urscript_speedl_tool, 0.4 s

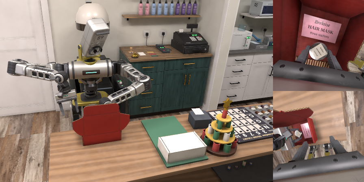R -358 723 1168, 18 97 -13, -95 14 -27, 70. L -186 886 1191, -13 99 -4, -29 0 96, 54. Base. Camera 906, 1 44 90, 100 -3 0

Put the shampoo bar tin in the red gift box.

speedl(in_tool([0.000, 0.000, 0.000, 0.00, 0.00, 0.00]), a=5) # right
rq_move(92) # right
speedl(in_tool([0.000, 0.001, 0.002, 0.00, 0.00, 0.00]), a=5) # left
rq_move(107) # left
set_base([0.000, 0.000, 0.000])
